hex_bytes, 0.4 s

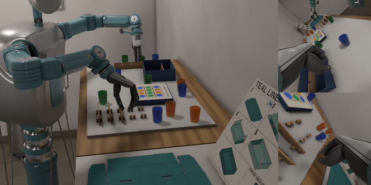R -66 512 1251, 5 96 -29, 99 0 16, 14, tips 15 32 125, 21 61 125, 4 61 125. L -30 512 1954, -1 100 0, -16 0 99, 14, tips 15 -32 124, 21 -61 125, 4 -61 125. Base. Camera 613, -1 34 94, 100 3 0

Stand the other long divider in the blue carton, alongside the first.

800800800800800800DA1800800800800800800800800800800800800800800800DBC8008008008008008008008008006B4CC87BA
